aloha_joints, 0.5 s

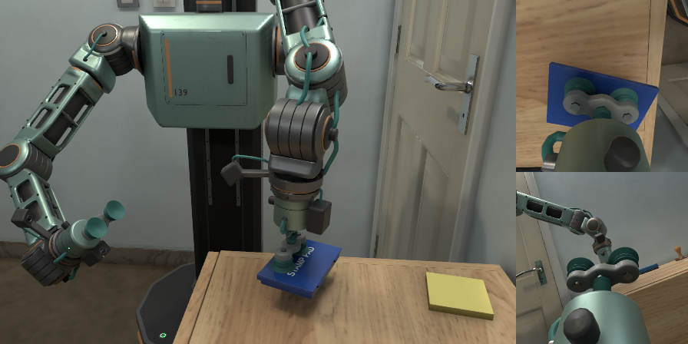R joints 45 28 103 73 -45 -47 89, 603 -59 66, 26 75 61, 97 -22 -14, 40. L joints 122 -7 -14 73 -27 -47 86, 651 223 39, -2 -4 -100, -92 38 0, 0. Torso joints 561. Camera 1185 234 378, -93 -10 -36, -10 99 0
[2.122, -0.128, -0.242, 1.282, -0.467, -0.823, 1.506, 0.00, 0.781, 0.480, 1.799, 1.282, -0.777, -0.828, 1.549, 1.00, 0.561]

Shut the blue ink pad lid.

[2.055, -0.121, -0.245, 1.256, -0.446, -0.783, 1.487, 0.00, 0.781, 0.479, 1.800, 1.279, -0.776, -0.829, 1.549, 1.00, 0.561]
